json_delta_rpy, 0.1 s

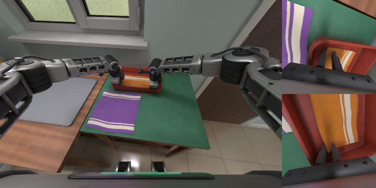R 559 -80 825, 26 -3 -96, 95 -14 26, 18. L 590 146 825, 26 -4 -96, 96 -14 26, 18. Base. Head 0 51. Camera 116 0 1301, 62 0 -78, 0 -100 0

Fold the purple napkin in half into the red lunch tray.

{"right": {"position": {"x": -1.5, "y": 0.0, "z": 5.2}}, "left": {"position": {"x": -1.1, "y": 0.2, "z": 5.1}}}
